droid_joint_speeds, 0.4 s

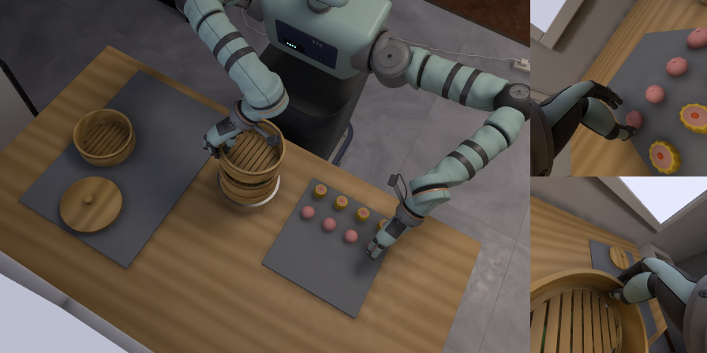R joints 144 30 -101 76 -124 119 -108, 586 2 1002, 0 -1 -100, 71 -71 0, 0, tips 13 35 104, 18 45 105, 2 44 104. L joints 80 112 -71 114 104 -45 30, 529 415 856, 0 0 -100, -98 18 0, 46, tips 13 -10 105, 17 -69 105, 3 -69 105. Torso joints 109. Base. Camera 1006 289 1916, -41 -17 -89, -50 86 7

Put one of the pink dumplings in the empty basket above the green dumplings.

[-0.01, 0.01, 0.00, 0.10, -0.05, -0.06, 0.07, 1.00, -0.002, 0.000, 0.000, 0.000, 0.000, 0.000, 0.000, 0.000, 0.000, -0.07, -0.03, -0.04, 0.01, -0.13, 0.11, 0.03, 0.43, 0.000, 0.000, 0.000, 0.000, 0.000, 0.000, 0.000, 0.000, 0.000, 0.000, 0.000, 0.000, 0.000]
